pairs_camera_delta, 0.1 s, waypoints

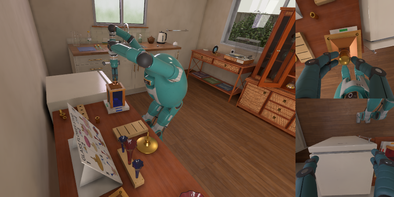R -340 -432 1482, -8 86 51, 51 47 -72, 126, tips 0 -75 146, 12 74 147, -12 74 147. L -252 -160 1160, -5 86 51, -25 -50 83, 30, tips 0 24 146, 12 -23 147, -12 -23 147. Base. Camera 737, 8 -86 -51

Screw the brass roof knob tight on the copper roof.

R: position x=+0 y=+0 z=+0 rotation rx=+0.1 ry=+0.0 rz=-0.1 index index_x=+0 index_y=+0 index_z=+0 middle middle_x=+0 middle_y=+0 middle_z=+0 | L: position x=+0 y=+0 z=-1 rotation rx=+1.5 ry=-14.3 rz=-8.4 grip=+1 thumb thumb_x=+0 thumb_y=+0 thumb_z=+0 index index_x=+0 index_y=+0 index_z=+0 middle middle_x=+0 middle_y=+0 middle_z=+0 | base forward=+0 left=+0 turn_left=+0.0
